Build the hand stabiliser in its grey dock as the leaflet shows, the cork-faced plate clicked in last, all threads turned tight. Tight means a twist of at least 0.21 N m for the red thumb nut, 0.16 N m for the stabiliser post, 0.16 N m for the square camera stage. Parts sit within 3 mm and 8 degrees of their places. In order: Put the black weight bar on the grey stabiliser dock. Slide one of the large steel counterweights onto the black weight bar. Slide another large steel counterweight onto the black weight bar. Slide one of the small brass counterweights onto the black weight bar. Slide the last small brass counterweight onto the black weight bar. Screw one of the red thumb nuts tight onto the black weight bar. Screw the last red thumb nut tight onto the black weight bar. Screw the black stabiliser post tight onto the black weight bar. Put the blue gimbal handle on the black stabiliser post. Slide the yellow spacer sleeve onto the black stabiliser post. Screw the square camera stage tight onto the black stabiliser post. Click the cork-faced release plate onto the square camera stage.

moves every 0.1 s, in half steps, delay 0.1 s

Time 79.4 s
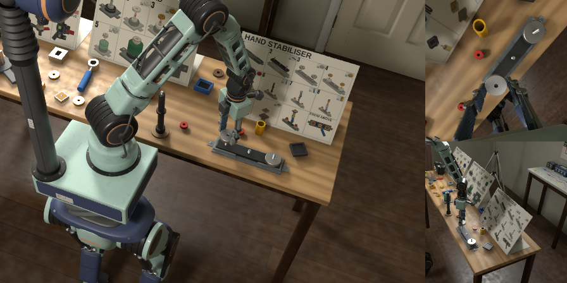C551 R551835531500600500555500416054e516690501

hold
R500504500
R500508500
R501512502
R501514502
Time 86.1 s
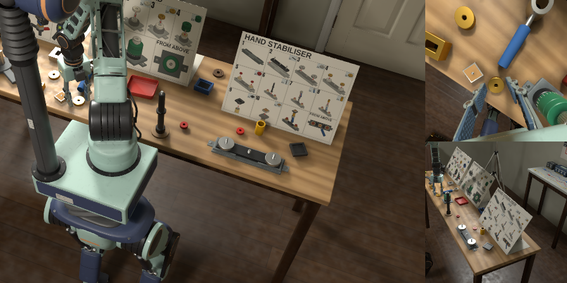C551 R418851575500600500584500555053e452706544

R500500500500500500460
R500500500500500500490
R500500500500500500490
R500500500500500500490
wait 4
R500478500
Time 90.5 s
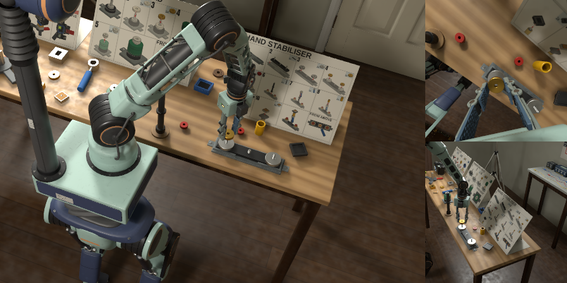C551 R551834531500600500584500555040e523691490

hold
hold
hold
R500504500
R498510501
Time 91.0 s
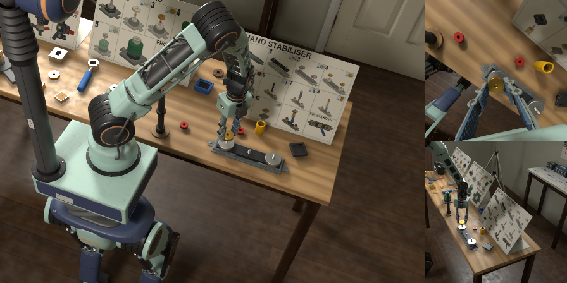C551 R550834531500600500584500555040e523692490

R499516502
R498516501
hold
R500502500
hold
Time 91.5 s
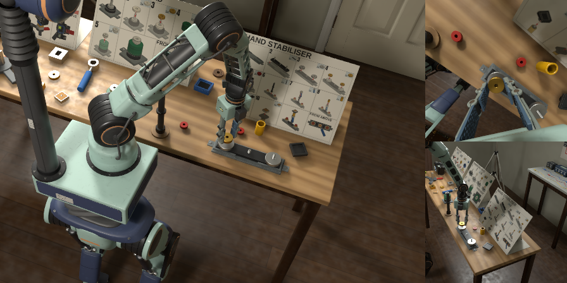C551 R550838531500600500584500555040e525693492

hold
R500510500
R500520500
R500522500
R500516500
R500510500
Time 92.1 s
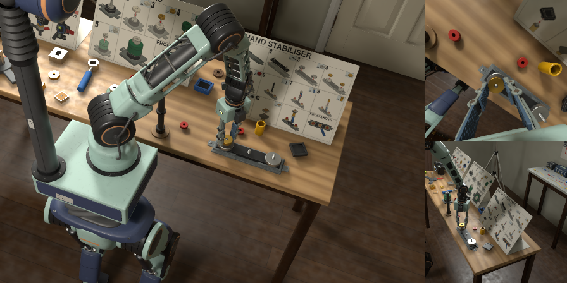C551 R550841531500600500584500555040e526696493

R500506500500500500512
hold
hold
hold
hold
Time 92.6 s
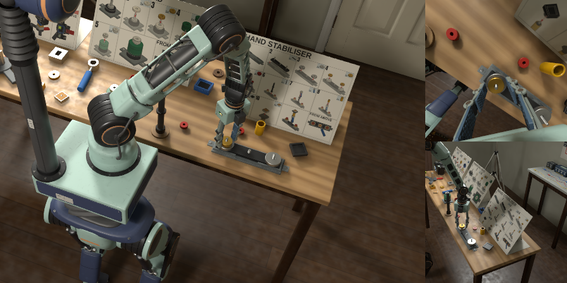C551 R550843531500600500584500555052e527697494

hold
R499480502500502500505
R494462508
R475456528
R455464551e473480514
R439474573
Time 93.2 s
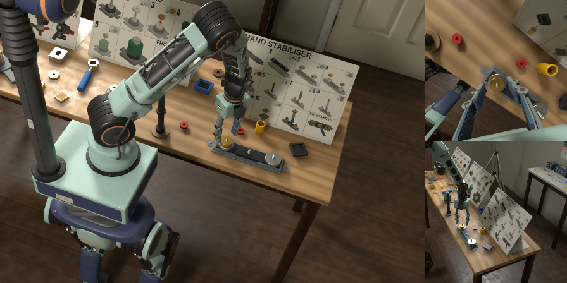C551 R548836534500600500584500554057e523693493

R432486577
R429492582
R429496584
R431500582
R429502582
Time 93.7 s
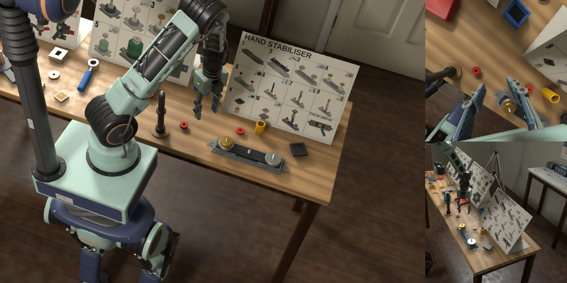C551 R530832555501600499584500554057e515691506

R424502582
R423502578
R421502576
R418502573
R416502567502498501500
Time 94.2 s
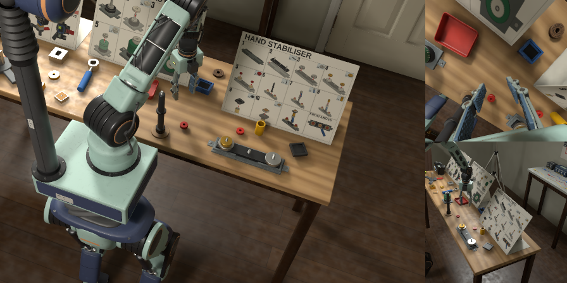C551 R510833577500600499584500554057e505695521

R413500564
R409502559
R404502556500500500500
R402502549
R401502545
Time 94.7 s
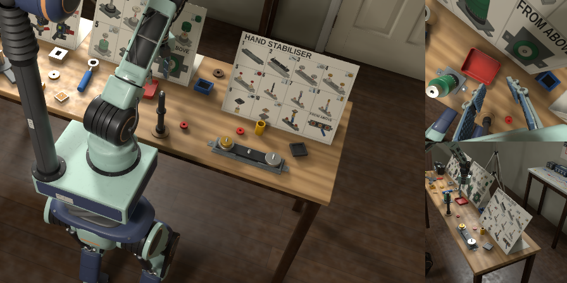C551 R485833593500600500584500555057e493700534

R397502540e453518531
R395502534
R395502526
R391502519
R391502512
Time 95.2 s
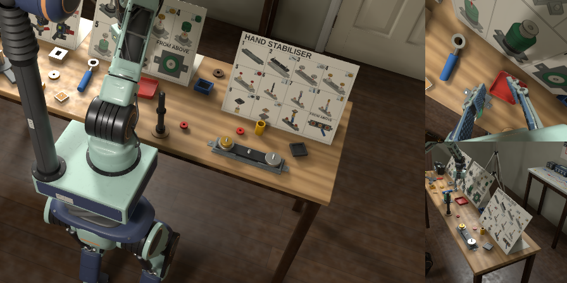C551 R457834603500600500584500555057e478704542

R392502508
R392502503
R392502502
R390502502
R392506502
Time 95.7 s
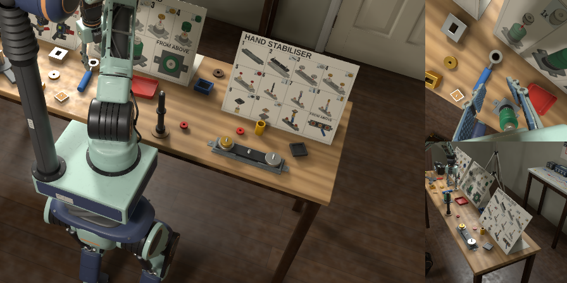C551 R428834605501600500584500555057e461708546

R390508502
R392514502
R400520501
R413528501
R444530502
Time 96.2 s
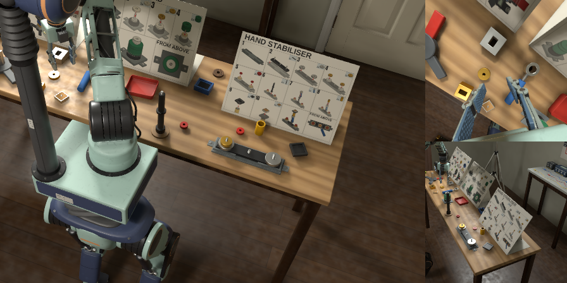C551 R399837606501600500584500555057e443717549

R475530501
R494518500
hold
hold
hold
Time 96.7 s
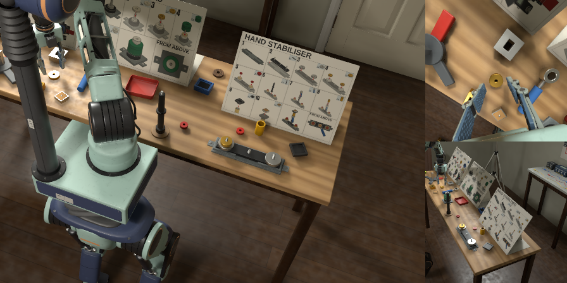C551 R391843606501600500584500555057e437724550

hold
R500518500
R500536500500500500495
R500540500
R499528502
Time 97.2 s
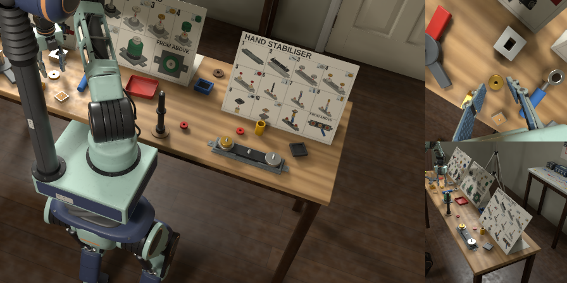C551 R391848606500600500584500555054e437726550

R500516500
hold
hold
R500500500500500500460
R500500500500500500460
R500500500500500500460
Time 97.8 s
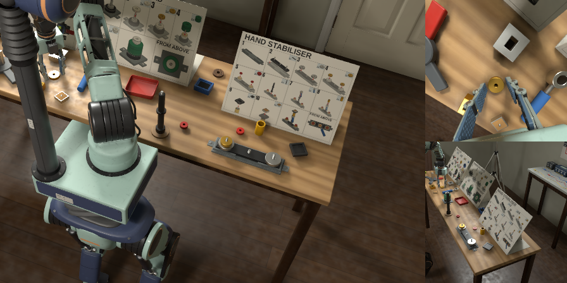C551 R391851606500600500584500555052e436729551

R500500500500500500460
R500500500500500500490
R500500500500500500490
R500500500500500500490
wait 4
R502482499e513490500
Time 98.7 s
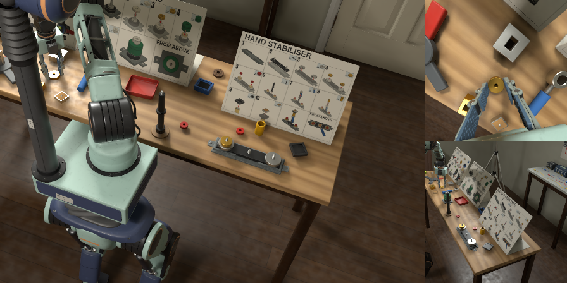C551 R391851606500600500584500555041e436729551

R508462500e520474496
R537452499
R570456496
R596466494
R606476493
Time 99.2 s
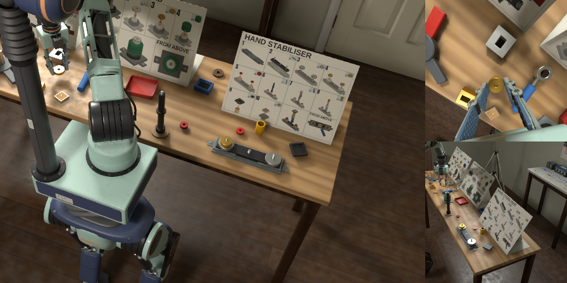C551 R399843605500600501584499555041e443720550

R610482492
R610486492
R613488493
R613490493
R610492492
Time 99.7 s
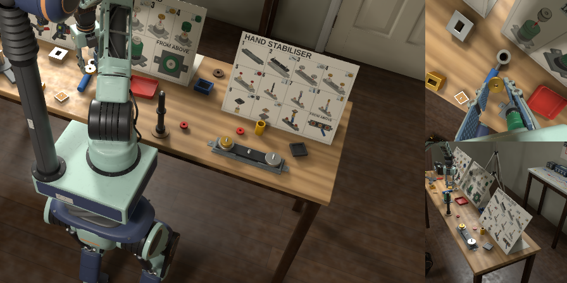C551 R428838603500600500584500555041e462709546

R610494490
R611492487
R612492485
R610492483
R609494479
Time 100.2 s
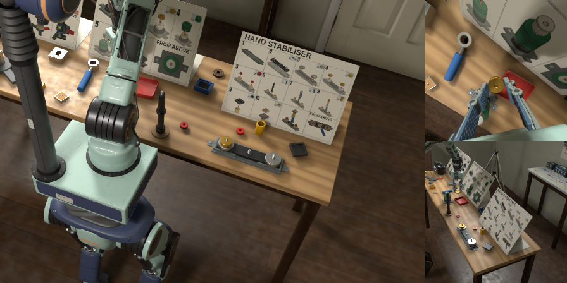C551 R459836600500600500584500555041e479703541

R609492475e566488469
R608492471
R605492468
R607492465
R605492462
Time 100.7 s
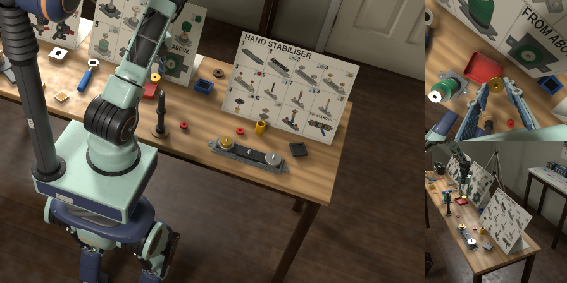C551 R488834593500600500584500555041e496700533

R602492458
R601492455
R598492451
R596492446
R595492442
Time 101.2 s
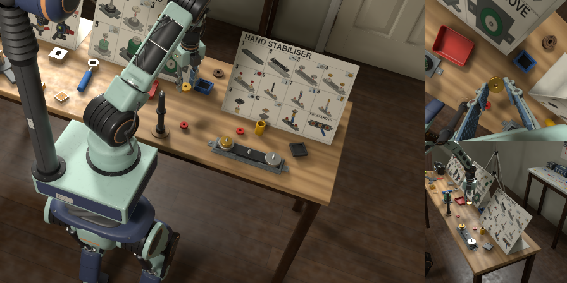C551 R516832582500600500584500555041e509698522

R592492439
R591492435
R588492431
R584492426
R584494424
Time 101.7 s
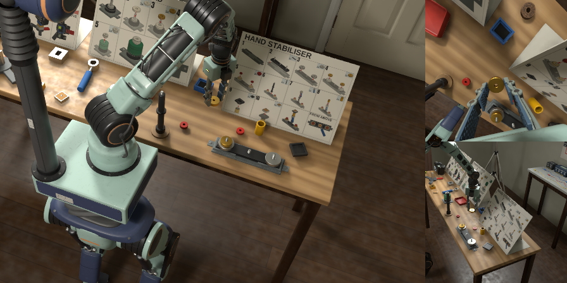C551 R541830565500600500584500555041e519696508

R579494424e532502440
R579492424
R581494421
R581496423
R579498424
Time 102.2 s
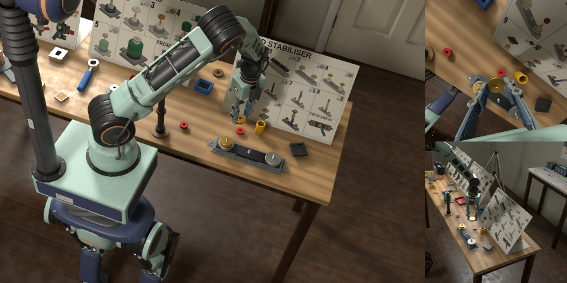C551 R563828544500600500584500555041e528697492

R581500421
R579504422
R574512427
R565518438
R542526460
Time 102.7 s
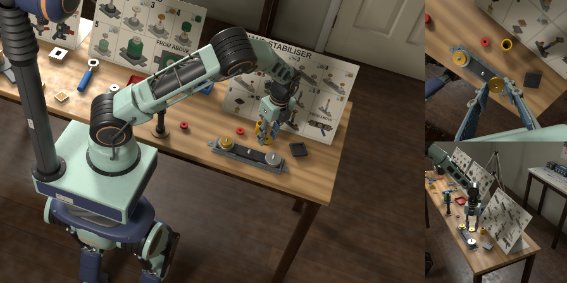C551 R585829523500600500584500555041e535702479

R521528479
R506518494
hold
hold
R500498500
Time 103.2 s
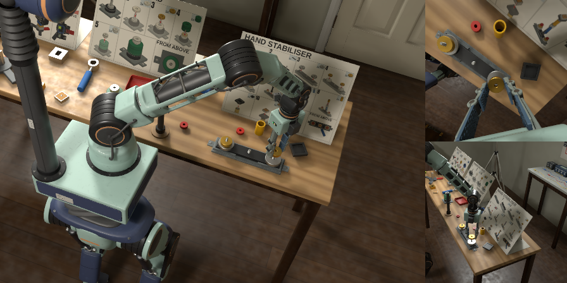C551 R591835517500600500584500555041e538706477

hold
hold
R500504500
R500508500
R500512500
R500514500
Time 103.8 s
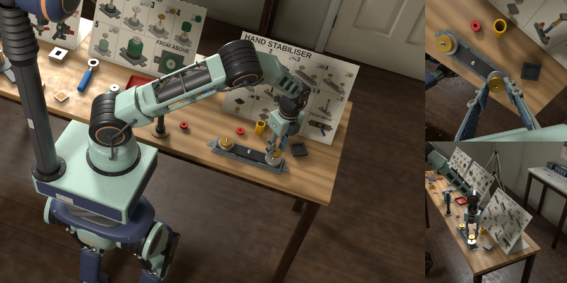C551 R591836517500600500584500555041e539707477

hold
hold
hold
R498510501
R500520500
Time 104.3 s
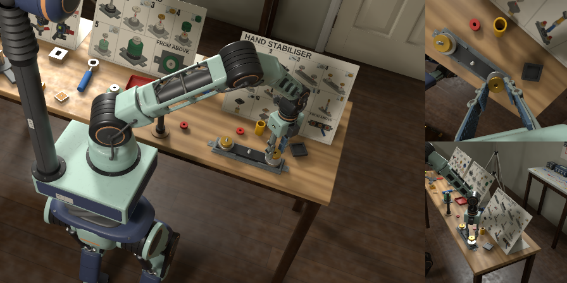C551 R591838517500600500584500555041e539708477

R500524500
R500518500
R500510500
R500504500500500500512
hold
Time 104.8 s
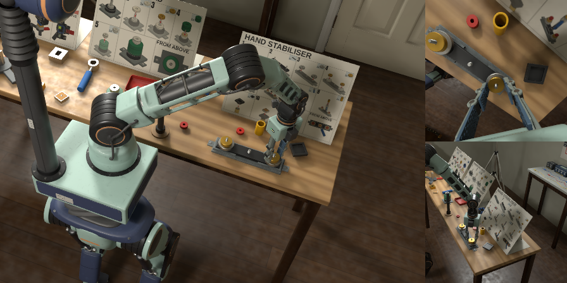C551 R591842517500600500584500555041e541711478

hold
hold
hold
hold
R498480501500500500492
R493460504
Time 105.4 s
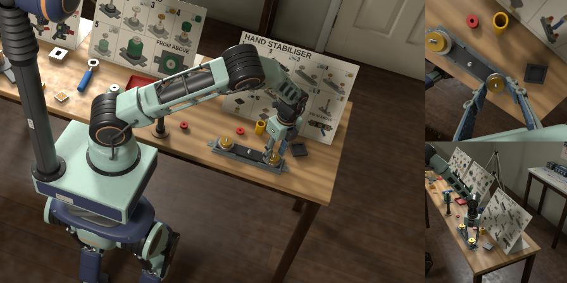C551 R590842517500600500584500555053e541711478

R468456518500496500500
R440470535500494500500
R423486555500492500500
R418500567500492500500
R429506582500490500500
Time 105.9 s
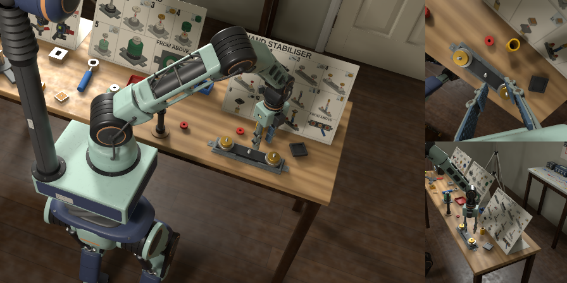C551 R577834526501600500581499559045e534702481

R444508592501490502500e493508552
R460514594501492502500e504524553
R473524582501494502500
R485530553500494500500
R494532523
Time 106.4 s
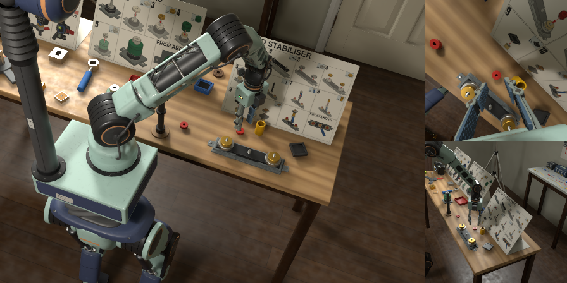C551 R565838549500600500576500564045e532704496

R499520504
R501506502
hold
R500500500
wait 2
R500520500
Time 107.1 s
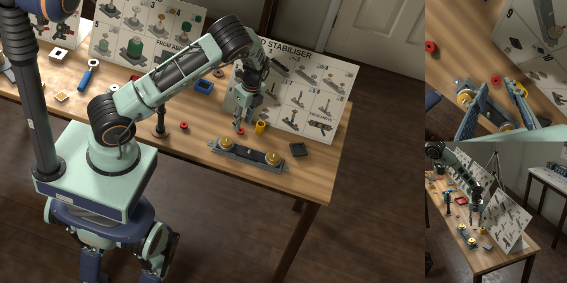C551 R565842550500600500576500565045e533707499

R498540501500500500495
R498544501
R500532500
R499518498
hold
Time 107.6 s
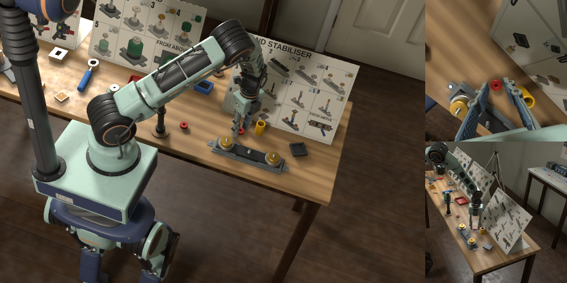C551 R564851550500600500576500565040e536712502

hold
R500500500500500500460
hold
hold
hold
hold
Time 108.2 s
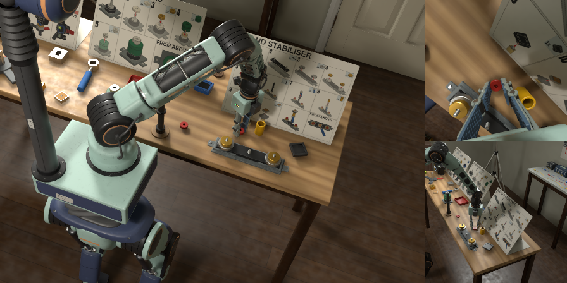C551 R564851550500600500576500565028e536713502

hold
hold
hold
R500482500500496500500
R499462498500488500500
R493444490500458500500
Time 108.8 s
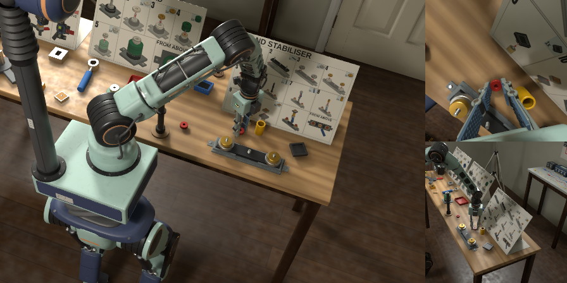C551 R564850550500600500575500566027e535712502

R486438481500426500500
R479444473500412500500
R476456468499406502500
R474466464499406502500
R474472462500406500500
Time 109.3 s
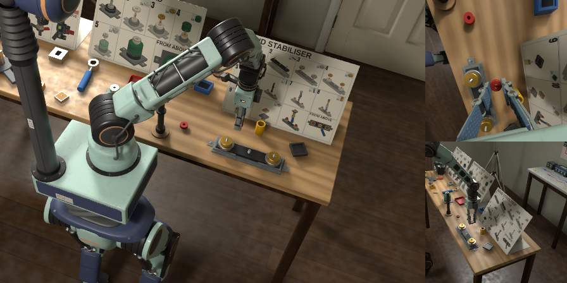C551 R560835544501600500520500598027e533702489

R471472461500406500500e498484438
R469478459500406500500
R472496463499418502500
R476514468499432502500
R486526481500454500500
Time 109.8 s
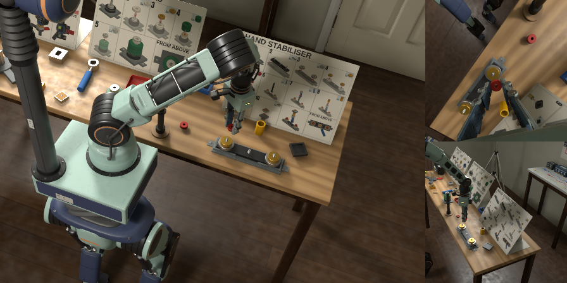C551 R552829534500600500439500579027e533698474

R493526492500474500500
R498518499500490500500
hold
R500500500500500500500
hold
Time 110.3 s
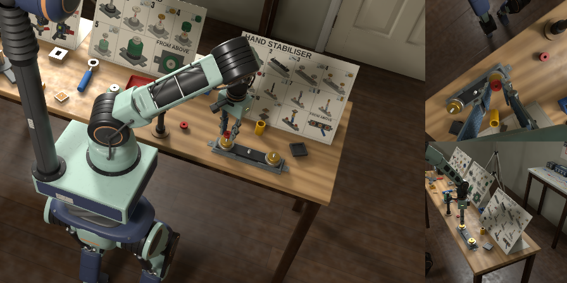C551 R550834531500600500422500563027e535701473

hold
R499504498
R499510498
R499514498
R500514500
R500514500
